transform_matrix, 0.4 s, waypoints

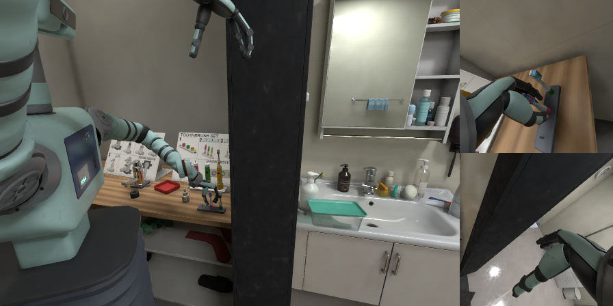R 380 -139 1459, 0 0 -100, 100 0 0, 81, tips 13 -10 103, 18 89 104, 3 90 105. L 423 298 896, 3 -10 -99, -97 -23 0, 22, tips 13 -22 104, 20 -58 105, 5 -56 105. Base. Camera 269 -578 1406, 26 92 -30, 96 -28 -3
right matrix: 0.000 1.000 -0.005 0.380 1.000 0.000 -0.001 -0.139 -0.001 -0.005 -1.000 1.459; gripper: 0.081; thumb: 0.013 -0.010 0.103; index: 0.018 0.089 0.104; middle: 0.003 0.090 0.105
left matrix: 0.225 -0.974 0.027 0.423 -0.969 -0.227 -0.101 0.298 0.105 -0.004 -0.995 0.896; gripper: 0.022; thumb: 0.013 -0.022 0.104; index: 0.020 -0.058 0.105; middle: 0.005 -0.056 0.105
base: 0.000 0.000 0.000

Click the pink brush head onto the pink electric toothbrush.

right matrix: 0.000 1.000 -0.001 0.380 1.000 0.000 0.001 -0.140 0.001 -0.001 -1.000 1.459
left matrix: 0.224 -0.974 0.030 0.423 -0.969 -0.226 -0.100 0.298 0.104 -0.006 -0.995 0.890; gripper: 0.009; thumb: 0.013 -0.029 0.104; index: 0.020 -0.052 0.105; middle: 0.005 -0.048 0.105
base: 0.000 0.000 -0.001
